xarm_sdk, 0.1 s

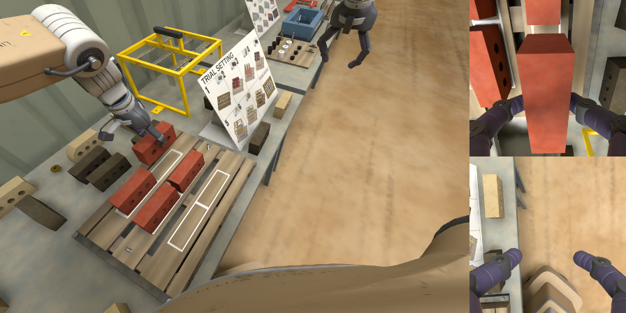R 516 -464 327, 13 -24 -96, -77 -64 5, 53, tips 0 -35 146, 0 35 147. L 527 81 177, 14 -14 -98, 71 70 0, 33, tips 0 24 145, 0 -25 146. Base. Camera 90 -24 610, 57 -19 -80, -31 -95 0
right.set_servo_cartesian([515.8, -464.4, 326.8, 176.8, -15.2, -49.2])
right.set_gripper_position(354)
right.move_thumb(0.0, -34.6, 145.6)
right.move_index(0.0, 34.5, 146.6)
left.set_servo_cartesian([526.7, 80.9, 176.9, -179.9, 11.2, 134.6])
left.set_gripper_position(222)
left.move_thumb(0.0, 24.4, 144.9)
left.move_index(0.0, -25.1, 145.6)
base.move(0.0, 0.0, 0.0)

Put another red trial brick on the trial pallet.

right.set_servo_cartesian([515.7, -464.9, 326.6, 176.8, -15.2, -49.2])
right.set_gripper_position(353)
right.move_thumb(0.0, -35.4, 145.6)
right.move_index(0.0, 34.3, 146.6)
left.set_servo_cartesian([526.7, 80.7, 174.3, -179.9, 11.2, 134.6])
left.set_gripper_position(123)
left.move_thumb(0.0, -5.9, 131.2)
left.move_index(0.0, 18.0, 122.7)
base.move(0.1, -0.2, 0.0)
